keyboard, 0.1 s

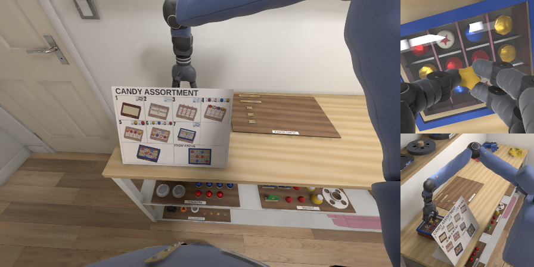R -73 459 640, -3 100 1, -94 -3 34, 10, tips 0 -17 176, 15 15 178, -15 14 178. Base. Camera 554, 0 75 67, 100 0 0

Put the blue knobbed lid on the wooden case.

> f1 x10
